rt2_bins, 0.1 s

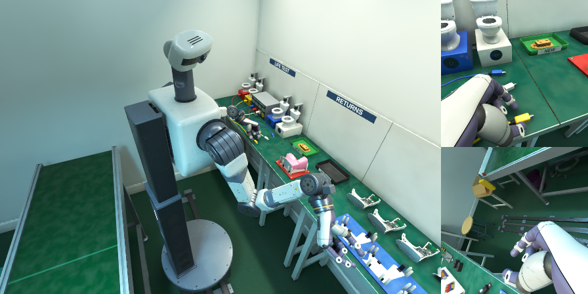R 212 -652 250, 27 -92 -28, -88 -12 -45, 12, tips 15 28 124, 15 66 125, 6 43 74, -10 41 66, -22 39 59. L 549 151 27, -12 -57 -82, -98 20 0, 12, tips 15 -28 124, 15 -66 126, 7 -43 74, -10 -40 66, -21 -39 60. Base. Camera -254 -710 894, 42 66 -63, 84 -55 -2

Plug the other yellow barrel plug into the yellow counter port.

0 128 128 128 128 128 128 223 128 128 128 128 128 128 128 128 128 128 128 128 128 128 128 128 128 126 128 128 128 224 128 128 128 128 128 128 128 128 128 128 128 128 128 128 128 128 128 128
